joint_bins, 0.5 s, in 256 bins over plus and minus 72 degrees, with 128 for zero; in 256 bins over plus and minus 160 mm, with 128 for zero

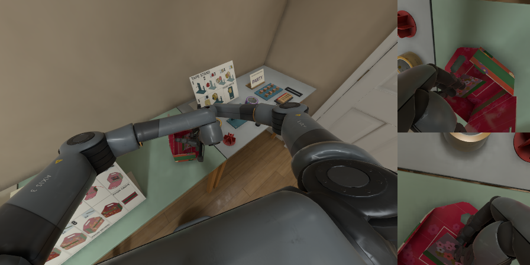R joints 54 48 -78 64 -86 52 -59, 594 -138 87, 16 76 -63, -10 -63 -77, 0, tips 17 41 123, 24 54 124, 6 54 124, -14 43 56. L joints 71 10 -77 81 -145 93 157, 486 -81 207, 57 70 -43, -18 62 77, 96, tips 17 13 122, 29 -106 124, 6 -107 125, -13 -41 67. Torso joints 823. Base. Head -19 52. Camera 122 -26 750, 58 -19 -79, -32 -95 0

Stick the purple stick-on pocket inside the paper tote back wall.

128 128 128 128 128 128 128 0 128 128 128 128 128 128 128 128 128 128 128 128 128 128 128 128 128 128 128 254 128 128 128 128 128 128 128 128 128 128 128 128 128 128 128 128 128 128
